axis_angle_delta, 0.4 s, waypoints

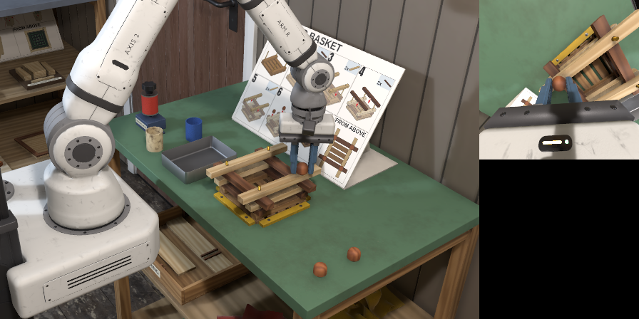R 499 -129 93, 0 0 -100, -81 59 0, 26. Base. Camera -320 -975 828, 52 68 -53, 81 -59 3

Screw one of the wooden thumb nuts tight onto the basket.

position: 0.0 0.0 0.0; rotation: 0.00 0.00 -1.00 13.9; gripper: 0.0
base: 0.0 0.0 0.0
